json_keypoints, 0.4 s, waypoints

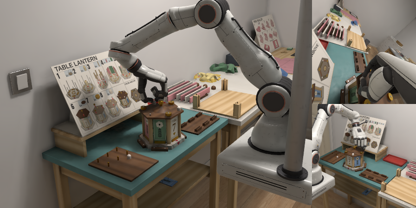R 606 -26 153, -3 -5 -100, -51 -86 6, 0, tips 24 51 155, 26 80 158, 9 61 105, -14 57 94, -31 55 85. Base. Camera -338 1160 720, 58 -73 -35, -79 -61 -3
{"arm": {"points": [610.1, -20.8, 273.2, 611.4, -17.6, 152.8, 601.2, -34.8, 153.9], "thumb": [24.2, 51.3, 155.5], "index": [25.6, 80.1, 158.3], "middle": [8.7, 61.3, 104.8], "ring": [-14.2, 56.9, 93.9], "little": [-30.5, 55.1, 84.8]}, "base": [0.0, 0.0, 0.000]}

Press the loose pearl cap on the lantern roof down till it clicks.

{"arm": {"points": [610.1, -20.9, 267.3, 611.3, -17.5, 147.0, 601.0, -34.9, 148.1], "thumb": [26.2, 64.1, 147.6], "index": [28.8, 67.2, 149.2], "middle": [8.7, 61.3, 99.9], "ring": [-14.2, 56.9, 89.9], "little": [-29.5, 56.1, 80.8]}}
